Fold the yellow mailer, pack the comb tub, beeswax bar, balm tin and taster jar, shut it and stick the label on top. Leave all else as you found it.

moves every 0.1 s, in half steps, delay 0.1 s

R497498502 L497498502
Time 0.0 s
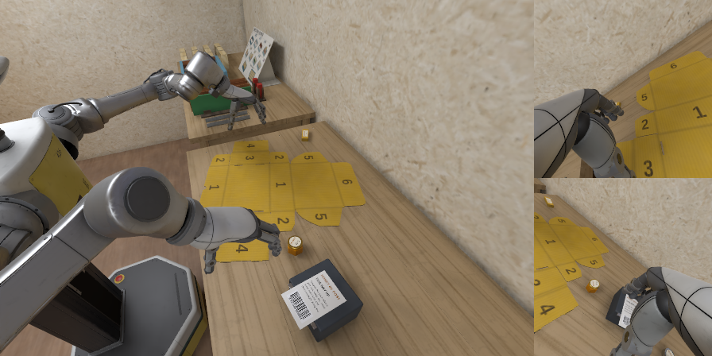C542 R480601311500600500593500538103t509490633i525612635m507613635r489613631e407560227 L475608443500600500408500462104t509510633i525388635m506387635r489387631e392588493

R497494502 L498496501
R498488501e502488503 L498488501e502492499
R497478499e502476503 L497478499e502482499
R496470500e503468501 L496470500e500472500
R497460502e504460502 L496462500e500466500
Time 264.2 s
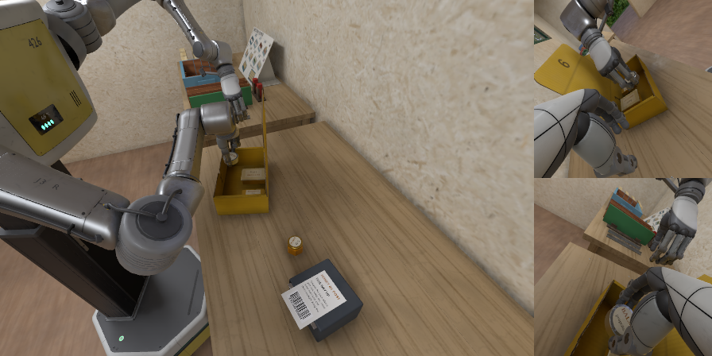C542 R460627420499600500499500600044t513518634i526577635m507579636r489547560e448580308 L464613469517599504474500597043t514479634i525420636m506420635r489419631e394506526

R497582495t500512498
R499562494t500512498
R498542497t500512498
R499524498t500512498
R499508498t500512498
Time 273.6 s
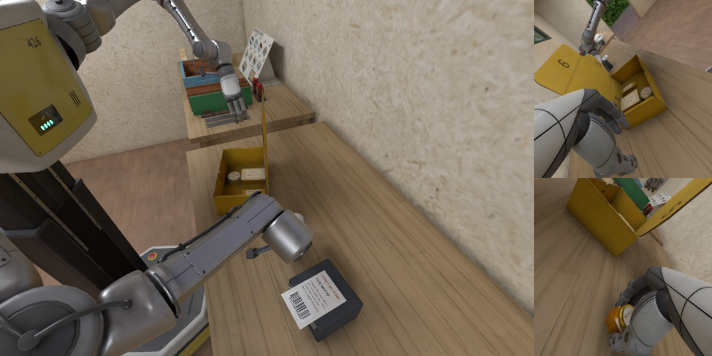C542 R509647343518598501498499600037t514521634i526573635m507578635r489544564e437570267 L464612469517599504474500597043t514479634i525420636m506420635r489419631e394506526

R499436498t500508499r500501498
R499410498t500509498e507452477
R498398497t500510498i499495499m500496499r500501499e509444476
R497398490500500500500t500511498i499494499m500495499r500501499e503446475
R492408479t500512498e498452473
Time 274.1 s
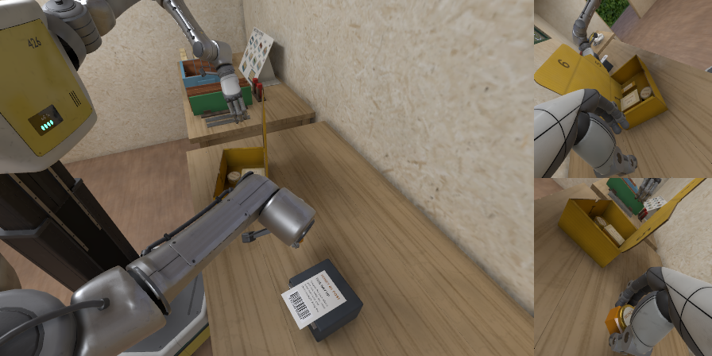C542 R509630343519598501498500600037t514522634i526573635m507577635r489546561e438561261 L464612469517599504474500597043t514479634i525420636m506420635r489419631e394506526

R471444466t500511499e480466463
R446478460t500511499
R418496477t500511498
R402500503t500512498
R395500519t500512498
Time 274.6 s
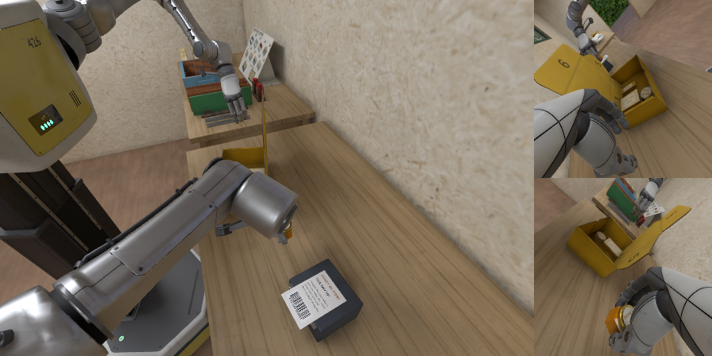C542 R498617336519598501499500600037t514522634i526573635m507577635r489546560e430552250 L464612468517599504474500597043t514479634i525420636m506420635r489419631e394506526

R399500526t500511498
R415500549t500511498
R433500571t500511498
R453502589t500511498
R468500598t500511498
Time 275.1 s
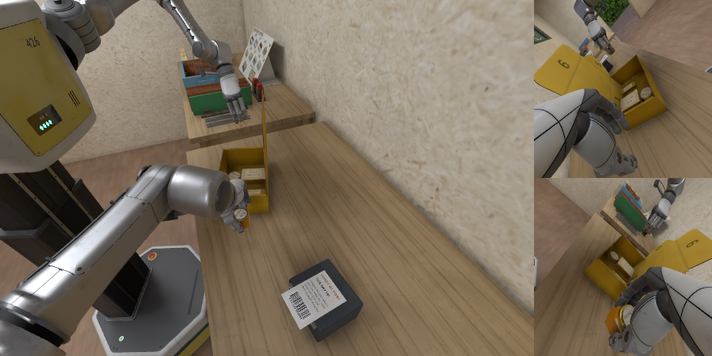C542 R474617347519598501499500600037t514522634i526573635m507577635r489546560e424558246 L463612468517599504474500597043t514479634i525420636m506420635r489419631e394506526

R474498600t500511498
R474498600t500511498
R472500601t499511498
R474500600t499511498
R473500598t499511498
